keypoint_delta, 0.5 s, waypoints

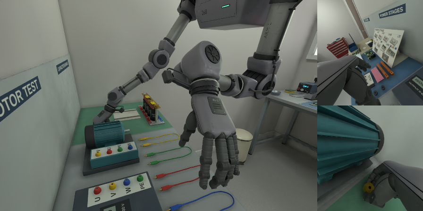R -304 483 711, 0 100 0, -76 0 -65, 22, tips 15 29 124, 22 66 125, 5 65 125, -11 40 65, -27 37 58. L 79 224 245, -19 98 -6, -26 1 96, 96, tips 15 12 123, 26 -105 124, 5 -106 125, -16 -106 122, -40 -102 103. Base. Camera 499, 1 39 92, 100 -2 0

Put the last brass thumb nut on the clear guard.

R500470503489501489512501511t504532487i499483494m500484493r500500494l500500496 L500500500 B500500500
